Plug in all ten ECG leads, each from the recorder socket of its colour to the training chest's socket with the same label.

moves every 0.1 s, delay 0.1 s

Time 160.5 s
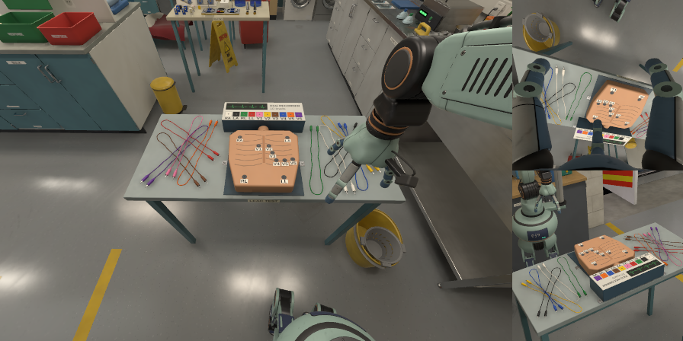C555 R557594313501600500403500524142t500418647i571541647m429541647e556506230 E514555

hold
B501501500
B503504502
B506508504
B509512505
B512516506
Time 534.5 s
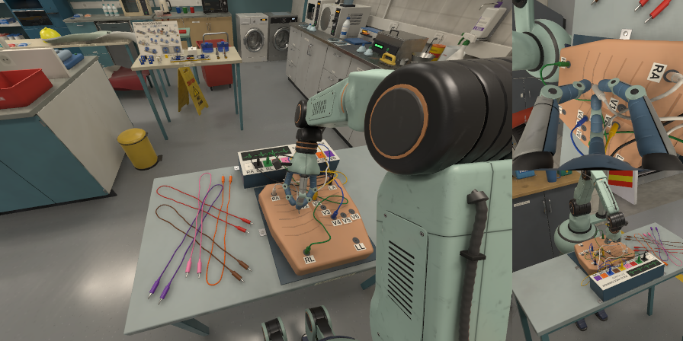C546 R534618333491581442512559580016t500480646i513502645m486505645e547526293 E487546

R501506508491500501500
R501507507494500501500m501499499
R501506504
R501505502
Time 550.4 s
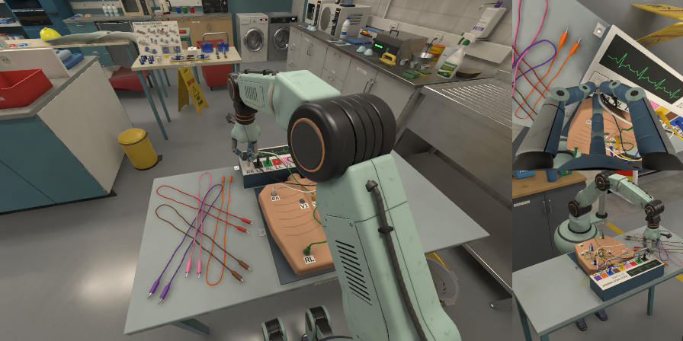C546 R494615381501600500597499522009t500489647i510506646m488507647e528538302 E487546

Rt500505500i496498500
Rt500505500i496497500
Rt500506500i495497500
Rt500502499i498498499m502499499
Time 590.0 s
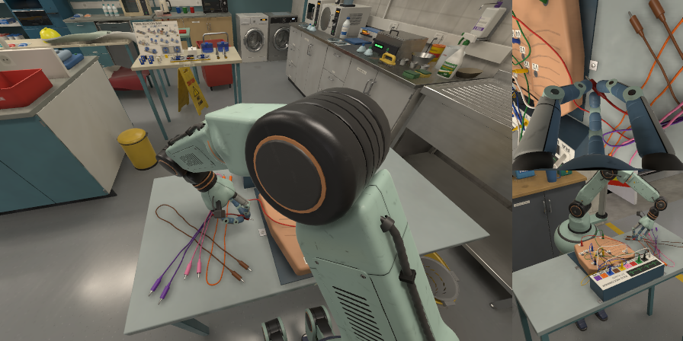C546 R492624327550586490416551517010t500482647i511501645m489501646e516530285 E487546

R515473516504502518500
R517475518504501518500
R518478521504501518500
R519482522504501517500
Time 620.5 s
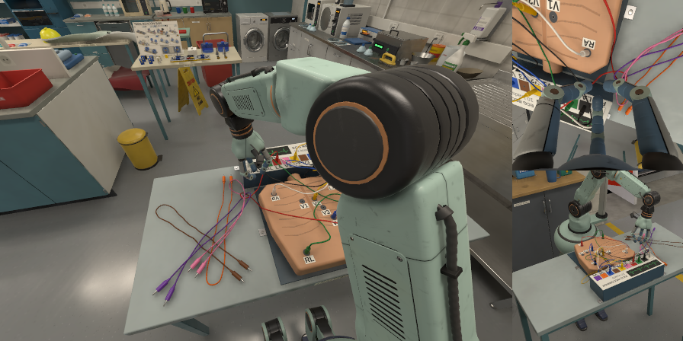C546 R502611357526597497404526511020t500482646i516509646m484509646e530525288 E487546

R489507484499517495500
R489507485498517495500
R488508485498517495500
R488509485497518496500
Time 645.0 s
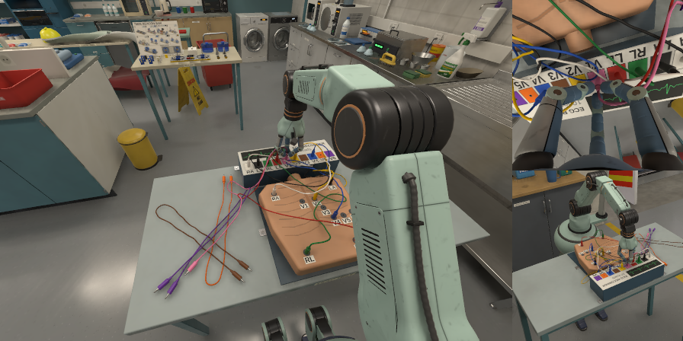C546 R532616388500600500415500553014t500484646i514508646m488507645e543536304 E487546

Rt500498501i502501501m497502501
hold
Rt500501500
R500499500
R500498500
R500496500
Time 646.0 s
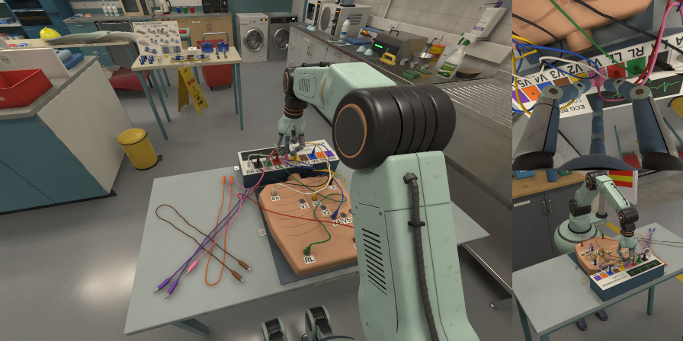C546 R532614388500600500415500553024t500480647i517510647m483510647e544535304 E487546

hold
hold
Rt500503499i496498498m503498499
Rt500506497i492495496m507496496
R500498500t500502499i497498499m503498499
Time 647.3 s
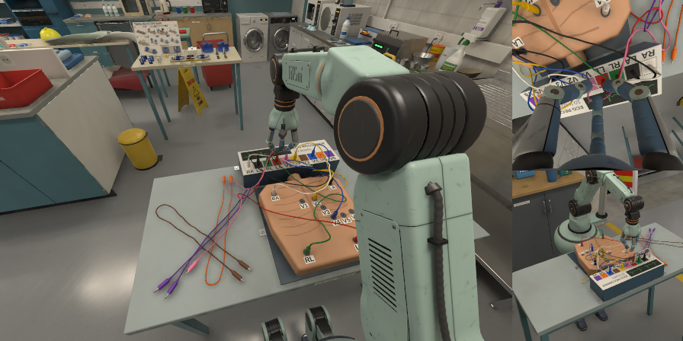C546 R523604377505600497423506563019t500482647i515508646m485509646e541529297 E487546

R477505473494517494500
R477507473493517494500
R477508474493517495500
R477509474493517496500
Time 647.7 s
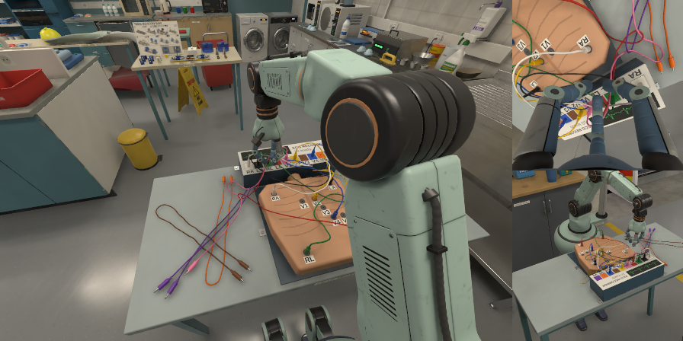C546 R513606365511598486443518580019t500482647i515508646m485509646e536528294 E487546

R478509474492517497500
R478510473492517497500
R478511474492517497500
R478511474492517498500
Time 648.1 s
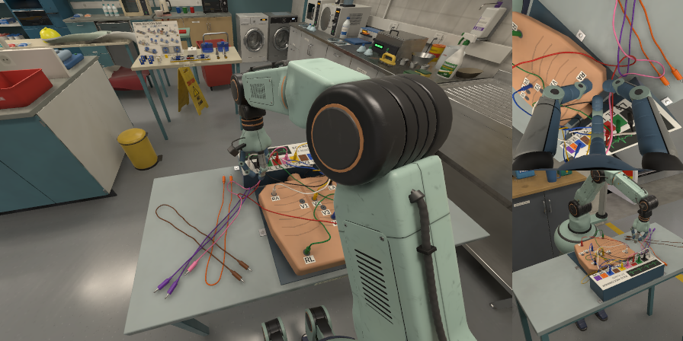C546 R503610353511596472465530589019t500482647i515508646m485509646e532529294 E487546

R478511474492517498500
R479512474491517498500
R479513475491517499500
R479513475492517500500
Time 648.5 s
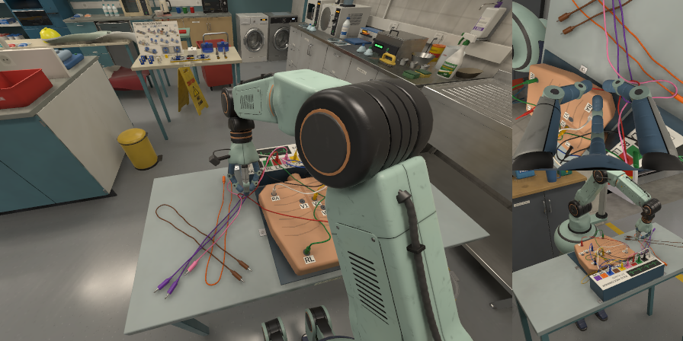C546 R493615341505591459490542590019t500482647i515508646m485509646e529531295 E487546

R479512474492517501500
R480513474491517501500
R480514474491518501500
R480514475492517502500
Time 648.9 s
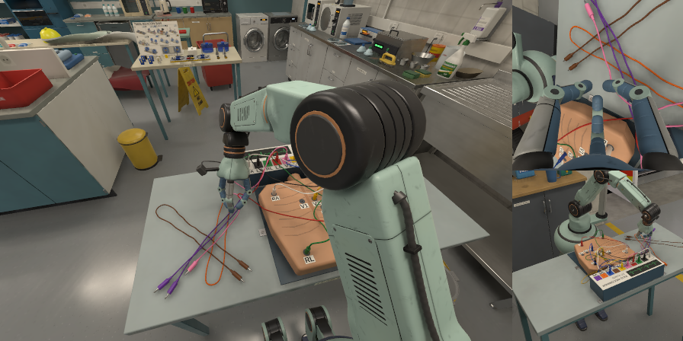C546 R484621330493585448513553584019t500482647i515508646m485509646e528531294 E487546

R480514475493517503500
R480515474492517503500
R481515475492517503500
R483514478493516504500
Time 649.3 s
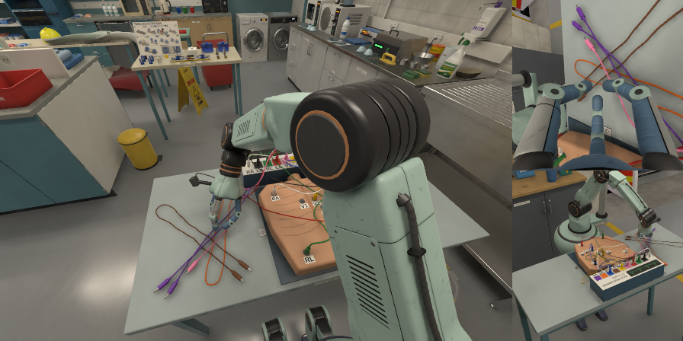C546 R474627318476578442531563572019t500482647i515508646m485509646e528530293 E487546

R484514479494515504500
R487513483496512503500
R490511487497508502500
R493509491498505502500
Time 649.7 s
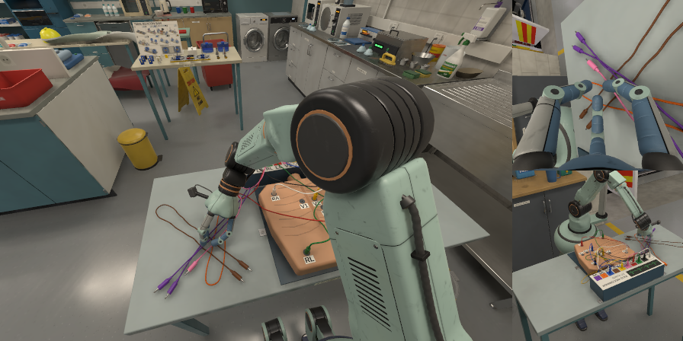C546 R468633310461572443541569559019t500482647i515508646m485509646e527530292 E487546

R497507496
R499505499
hold
hold
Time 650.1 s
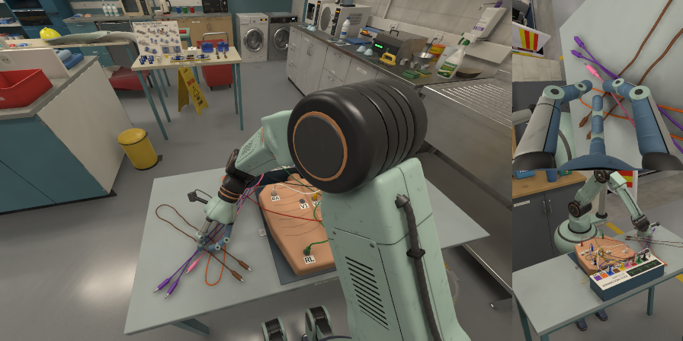C546 R466636308458571443542571557019t500482647i515508646m485509646e527530293 E487546

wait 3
R496501494501499499500
R491502487502498498500
R487504482504497497500
R486506481504496497500
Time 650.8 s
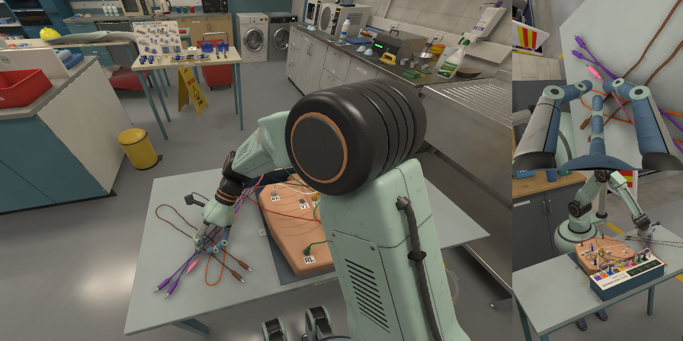C546 R464636306460572443542569559019t500482647i515508646m485509646e526530291 E487546

R488509483503497498500
R490512487502498499500
R494511492501499499500
R497509495
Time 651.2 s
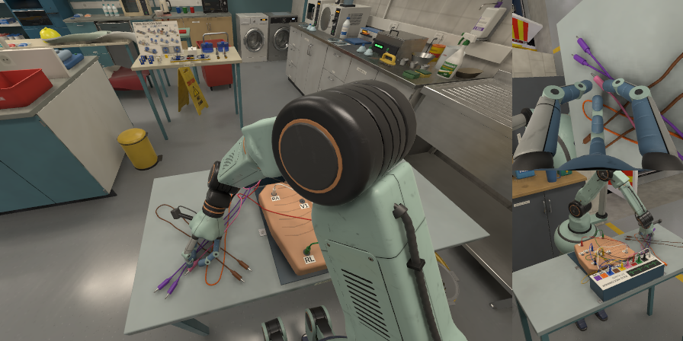C546 R459640298465576445541565564019t500482647i515508646m485509646e522530289 E487546

R499506498
hold
Ri501502501
Rm500501501
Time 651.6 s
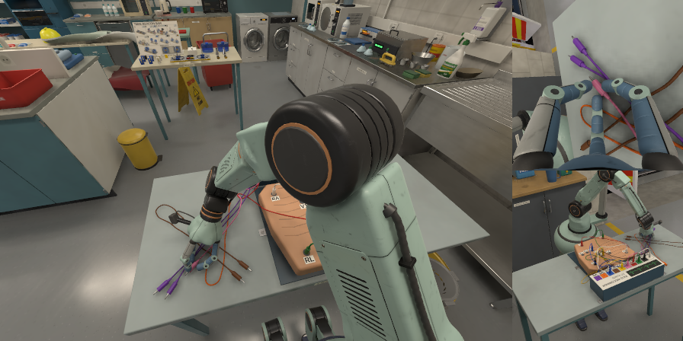C546 R458642297465576445541565564018t500482647i515507646m485508646e520531289 E487546

Ri501503502
Ri496499501
Ri491496497m506498500
Ri490496496m511495495
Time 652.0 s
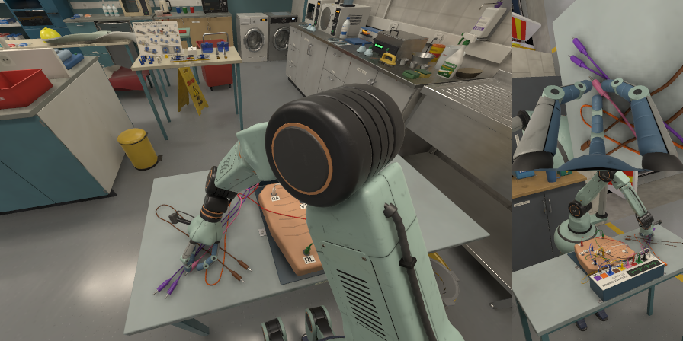C546 R458642297465576446541565564018t500482647i514507646m485508647e521530289 E487546

Ri489495495
R500500500i488496493
Ri488498494
Ri489500495m508499497
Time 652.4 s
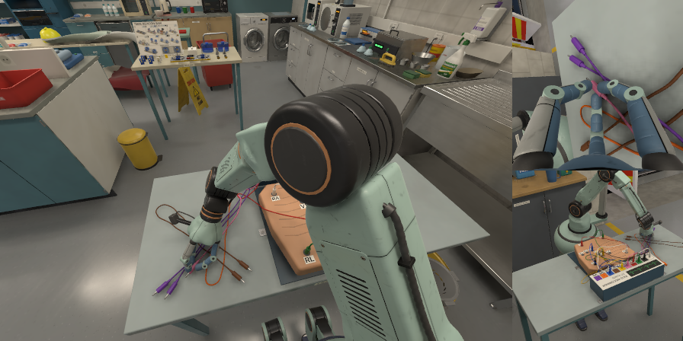C546 R458643297466576445542565564011t500482647i509502644m488505646e520531289 E487546

Ri491501496m509499496
hold
Rm510498495
hold
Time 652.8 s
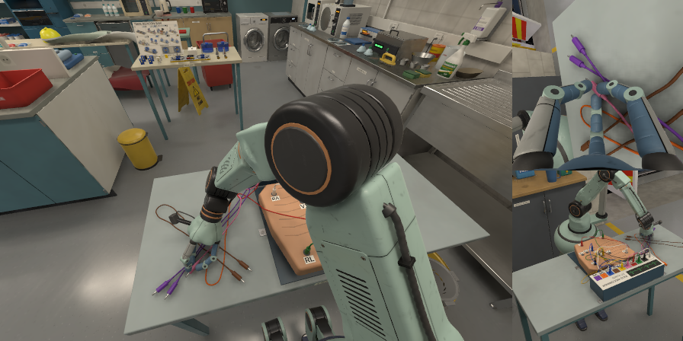C546 R458643297466576445541565564011t500482647i508502644m487505646e521531289 E487546

hold
Rt500498500i510509503m496506501
Ri512511504m495507501
Ri512510503m494506501
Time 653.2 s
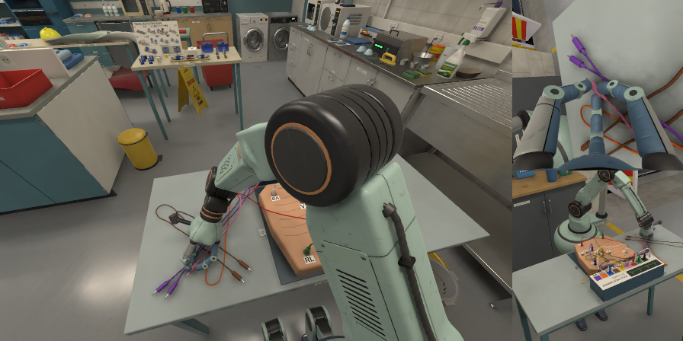C546 R458643297466576445541565564013t500482647i510504644m487506646e521531289 E487546

R500500500i509507502m495505501
R500500500i507507502m496504501
R500497501
R502493503m497503501
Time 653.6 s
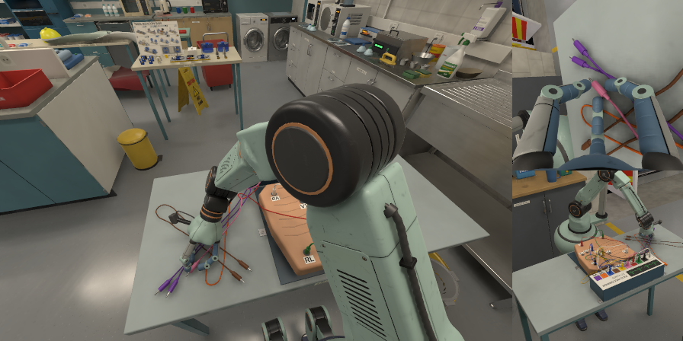C546 R458642297465576445541565564025t500480647i519510646m482510646e521530289 E487546

R505489508m500500501
R508487513i498498500m502498500
R511489517i495496499
R511493518i495495499
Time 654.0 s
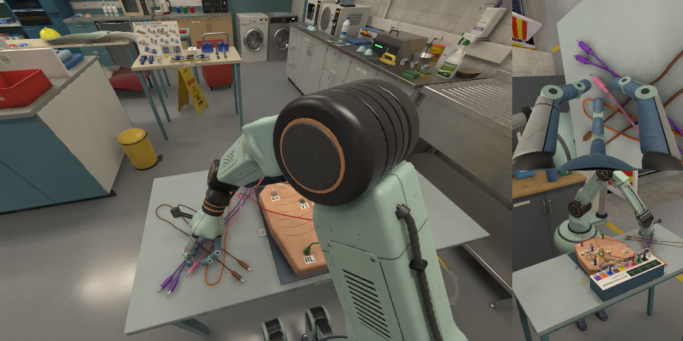C546 R460638301465576445542565564030t500480647i522515648m481512647e523529289 E487546

R508497514m501499500
R505499508500500501500
hold
hold
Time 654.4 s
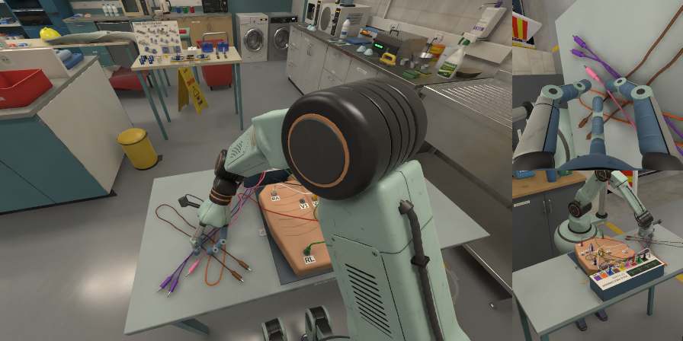C546 R464636306465576445541565564024t500480647i518510647m483511647e525529290 E487546

hold
hold
hold
R495502491499500501500
R491505483497501502500
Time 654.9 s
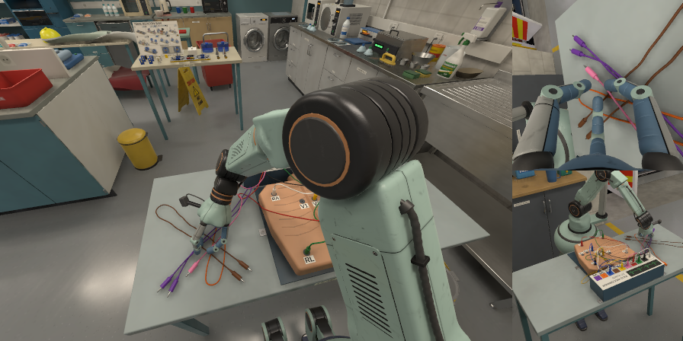C546 R464636306465576445541565564024t500480647i517510647m483510647e525529290 E487546

R490510479496501502500
R491513481496501502500
R493514487497501502500
R496513493
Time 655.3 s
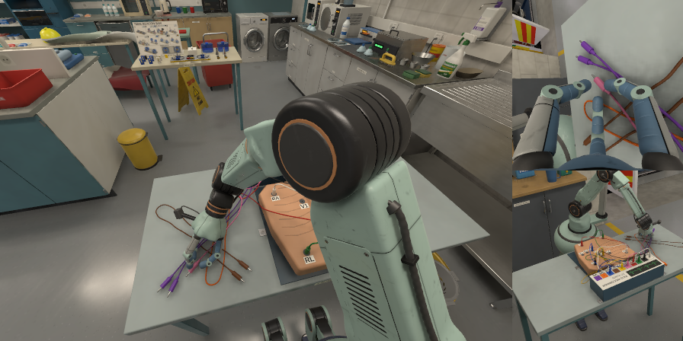C546 R460640298462572442540570560024t500480647i517510647m483510647e522530290 E487546

R499508497
hold
Ri500503501
hold
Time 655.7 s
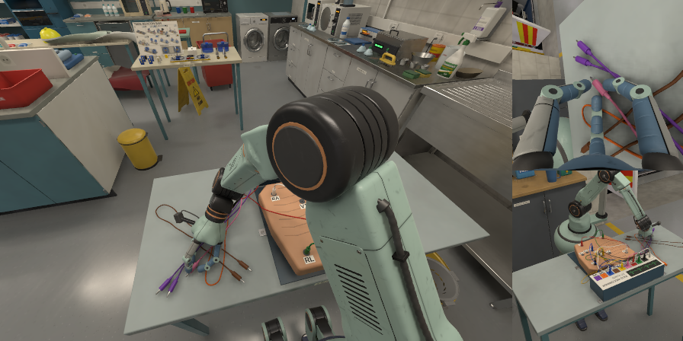C546 R459643297461571442539570559022t500480647i517507646m484508646e521532292 E487546

Ri494499501m506498501
Ri491498498m509497498
hold
Ri496501499m504500499
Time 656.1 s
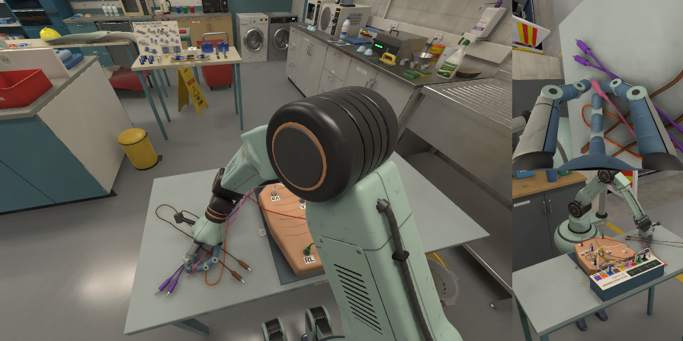C546 R459643296461571442539570559015t500480647i513505646m488505646e521532292 E487546

Ri497502500m504501499
Ri498502500m503501499
hold
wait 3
R500496500m505500499
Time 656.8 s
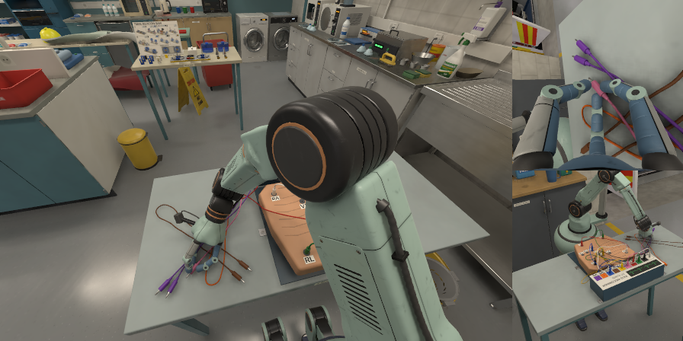C546 R459643297461571442539570559015t500480647i513505646m488506646e521532292 E487546

R500492500m506499498
R500493500i496499499m506498498
Ri493498498m506498498
Ri492497497
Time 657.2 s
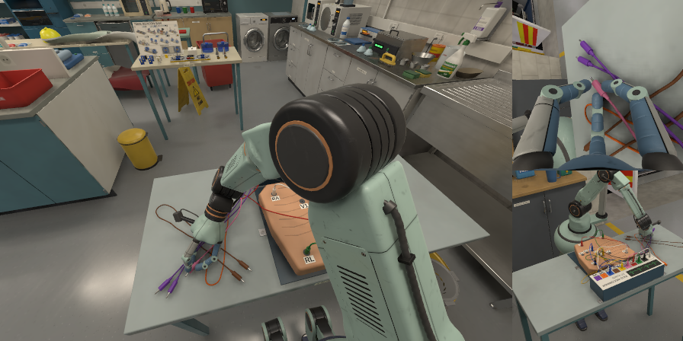C546 R459641297461571442539570559015t500480647i514507647m490505646e522531291 E487546

Ri492497497
Ri497499500m504499501
Ri482491490m517493490
Rm517492489
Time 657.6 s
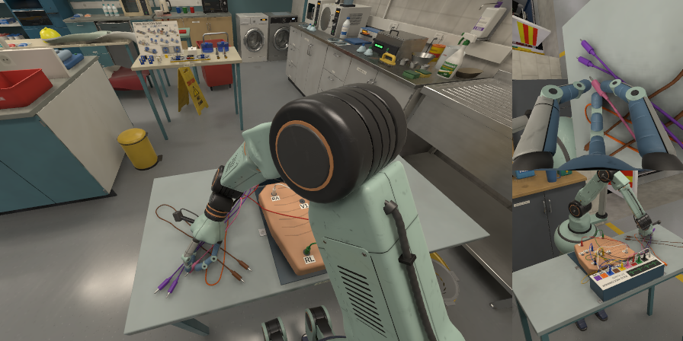C546 R459641297461571442539570559015t500480647i513506647m489505647e522531291 E487546

Ri483493490m516494490
Ri484497492m514499492
Ri484499493m514501493
hold
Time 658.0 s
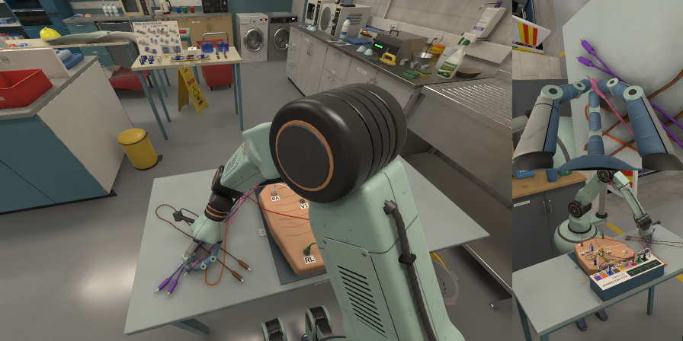C546 R459641297461571442539570559012t500480647i512501646m490499645e522531291 E487546

hold
hold
hold
R503495502
R506489504501500499500
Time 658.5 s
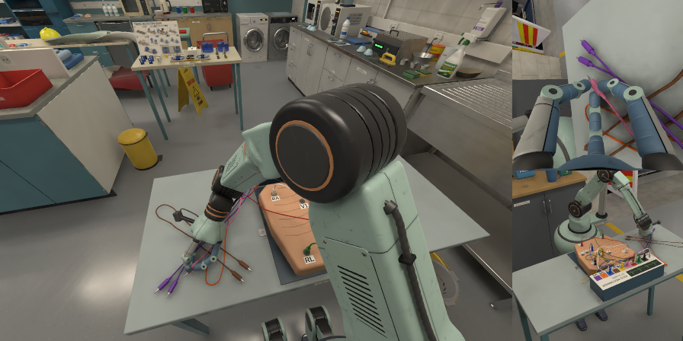C546 R459641297461571442539570559012t500480647i512502646m490500645e522531291 E487546

R511485506504500497500
R515483508508500494500
R519482511512500491500
R521481512514501490500
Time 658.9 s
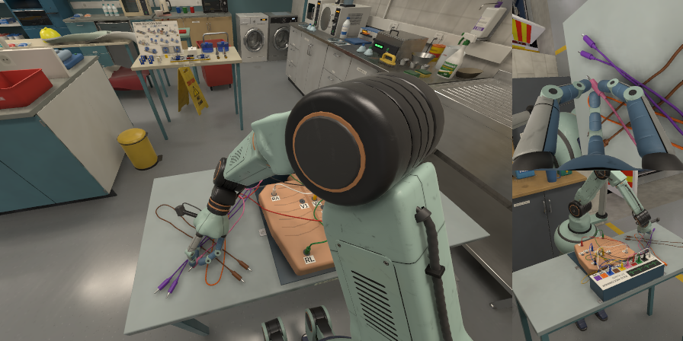C546 R464635299464576446542565563012t500480647i512502646m490500645e526526286 E487546

R523481513515501490500
R524481514515500489500
R524482514515500489500
R524484514514500489500
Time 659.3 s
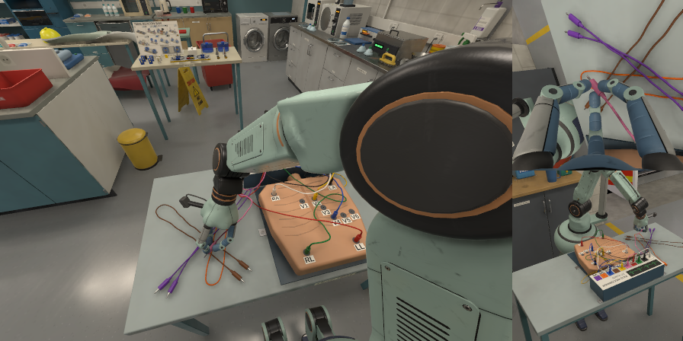C546 R474627306476591465551542575012t500480647i512502646m490500645e534518275 E487546

R524484514514500489500
R525484514514501489500
R525484514515501489500
R525485515515500488500
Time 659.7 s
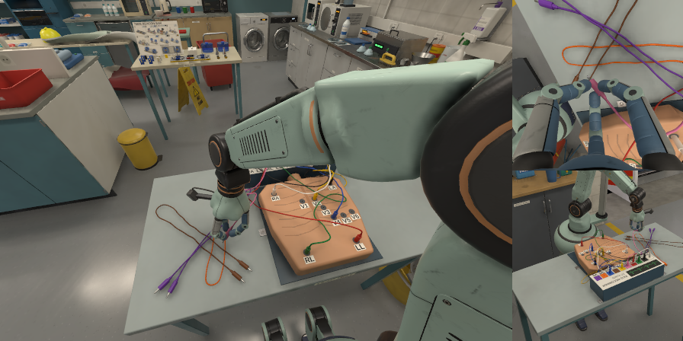C546 R485620312491599486557517580012t500480647i512502646m490500645e541513267 E487546

R525486515514500488500
R525487515514501488500
R525487514514501488500
R525488514514500488500
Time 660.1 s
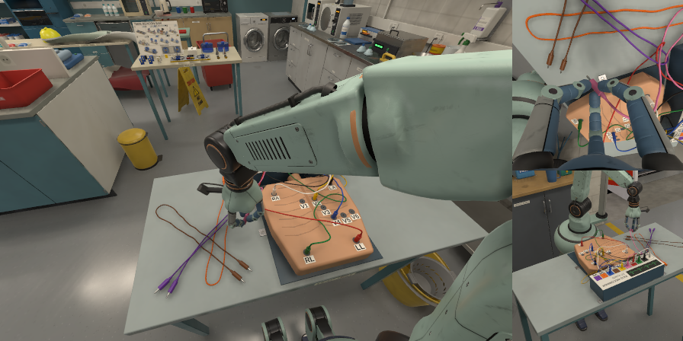C546 R497614320507599507558490581012t500480647i512502646m490500645e546511260 E487546

R526489515514500488500
R526490516514501489500
R527491516514501489500
R527493515514501488500
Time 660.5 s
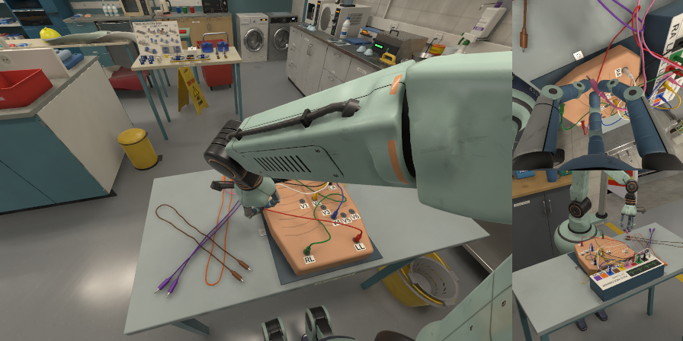C546 R508608327524593528555464575012t500480647i512502646m490500645e549510257 E487546

R527495516514501487500
R527497516513501488500
R525502514512501489500
R521507512511501490500
